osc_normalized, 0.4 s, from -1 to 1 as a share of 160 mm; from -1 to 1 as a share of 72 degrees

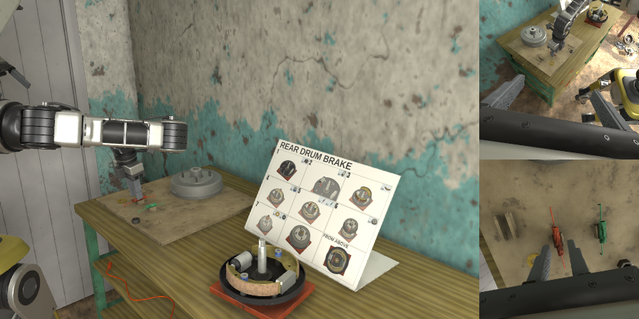R 408 -261 49, 12 -10 -99, -61 -79 0, 28. L 411 123 389, -7 -77 -64, -98 16 -9, 110. Base. Camera -826 -841 631, 93 17 -34, 18 -98 -2

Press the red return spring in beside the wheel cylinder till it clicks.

[0.002, -0.002, -0.046, 0.000, 0.000, 0.000, 0.48, 0.000, 0.000, 0.000, 0.000, 0.000, 0.000, -1.00, 0.000, 0.000, 0.000]
